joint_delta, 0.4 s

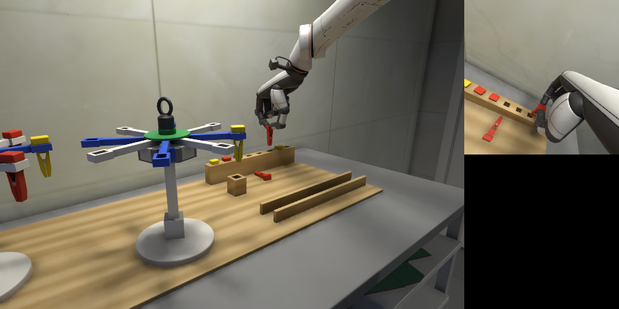R joints 4 49 60 7 40 -36, 889 -4 138, 3 1 -100, 98 19 3, 3, tips 25 49 154, 26 83 156, 9 64 89, -15 61 79, -31 59 72. Torso joints 461. Base. Camera 64 407 329, 91 -31 -29, -33 -94 -2

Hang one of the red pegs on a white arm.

R513384635623560236497t501508497i501492497m500500500r500501500l501500500 B500500500
